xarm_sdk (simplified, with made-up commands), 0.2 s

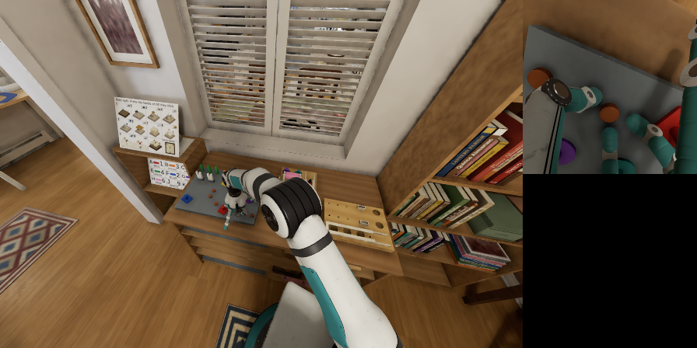R 381 564 34, 0 0 -100, 25 97 0, 37, tips 0 -27 146, 109 -35 133, 16 22 146, -16 22 146, -110 -35 132. Base. Head 29 46. Camera 11 227 817, 61 33 -72, 48 -88 0
arm.set_servo_cartesian([380.8, 563.8, 34.2, 179.9, 0.1, 165.4])
arm.set_gripper_position(201)
arm.move_thumb(0.0, -26.9, 146.2)
arm.move_index(109.1, -35.2, 132.7)
arm.move_middle(15.7, 21.6, 146.2)
arm.move_ring(-15.6, 21.5, 146.2)
arm.move_little(-110.1, -35.4, 131.8)
base.move(0.0, 0.0, 0.0)
head.move(28.6, 46.3)

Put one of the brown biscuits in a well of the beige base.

arm.set_servo_cartesian([380.7, 563.3, 29.9, 179.9, 0.1, 165.4])
arm.set_gripper_position(169)
arm.move_thumb(0.0, -22.4, 144.2)
arm.move_index(111.1, -36.2, 130.7)
arm.move_middle(13.7, 18.1, 144.7)
arm.move_ring(-13.6, 18.0, 144.7)
arm.move_little(-111.1, -36.4, 130.8)
